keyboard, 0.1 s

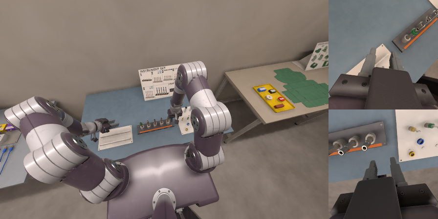R 74 746 391, 0 100 0, 97 0 22, 33. L -349 707 340, 41 74 54, 80 -1 -60, 34. Base. Camera 886, 0 84 54, 100 0 0

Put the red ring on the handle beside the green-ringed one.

R> d22 f6 w1
